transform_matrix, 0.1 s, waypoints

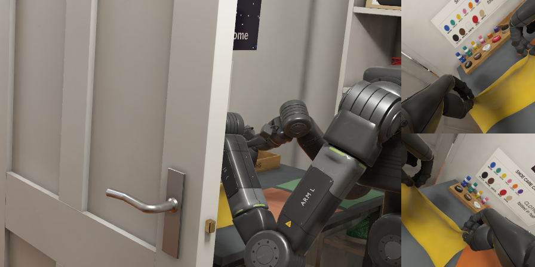R 421 19 100, 14 0 -99, 99 4 14, 0, tips 17 45 122, 25 57 125, 5 53 124, -10 43 56, -22 42 51. L 449 212 101, 14 -3 -99, -96 23 -14, 0, tips 16 -44 122, 24 -56 125, 6 -55 124, -10 -43 56, -22 -42 51. Base. Camera -416 1380 537, 57 -80 -20, -80 -59 8
right matrix: -0.039 0.989 0.144 0.421 0.999 0.039 0.004 0.019 -0.001 0.144 -0.990 0.100; gripper: 0.000; thumb: 0.017 0.045 0.122; index: 0.025 0.057 0.125; middle: 0.005 0.053 0.124; ring: -0.010 0.043 0.056; little: -0.022 0.042 0.051
left matrix: -0.237 -0.961 0.140 0.449 -0.972 0.234 -0.035 0.212 0.001 -0.144 -0.990 0.101; gripper: 0.000; thumb: 0.016 -0.044 0.122; index: 0.024 -0.056 0.125; middle: 0.006 -0.055 0.124; ring: -0.010 -0.043 0.056; little: -0.022 -0.042 0.051
base: 0.000 0.000 0.000

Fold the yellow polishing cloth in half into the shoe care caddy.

right matrix: -0.039 0.971 0.235 0.438 0.999 0.039 0.004 0.013 -0.005 0.235 -0.972 0.127; thumb: 0.017 0.060 0.115; index: 0.022 0.046 0.121; middle: 0.005 0.046 0.120; ring: -0.010 0.044 0.055; little: -0.021 0.041 0.052
left matrix: -0.237 -0.945 0.226 0.465 -0.972 0.231 -0.054 0.207 -0.001 -0.232 -0.973 0.128; thumb: 0.017 -0.057 0.116; index: 0.022 -0.046 0.121; middle: 0.005 -0.048 0.120; ring: -0.010 -0.042 0.057; little: -0.021 -0.041 0.052
base: 0.001 0.000 0.000
